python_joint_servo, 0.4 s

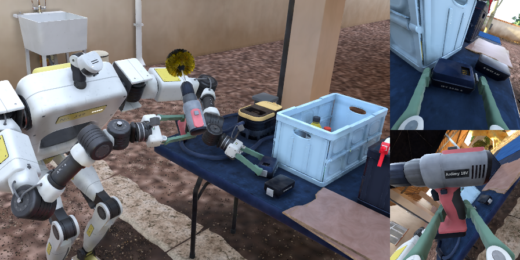R joints 104 10 -36 103 -49 -16 -69, 676 141 299, 32 95 -3, 73 -27 -63, 43. L joints 104 78 -82 121 -4 -64 -75, 715 534 27, 86 36 -37, 42 -90 9, 124. Torso joints 167. Camera 1586 -753 849, -64 65 -40, 70 72 4
right.servo_j([1.816, 0.174, -0.628, 1.801, -0.853, -0.283, -1.210])
right.gripper.move(0.043)
left.servo_j([1.821, 1.365, -1.438, 2.116, -0.065, -1.122, -1.304])
left.gripper.move(0.124)
torso.move(0.167)

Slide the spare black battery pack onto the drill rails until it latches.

right.servo_j([1.821, 0.175, -0.629, 1.803, -0.856, -0.285, -1.206])
right.gripper.move(0.034)
left.servo_j([1.824, 1.403, -1.408, 2.200, -0.149, -1.167, -1.238])
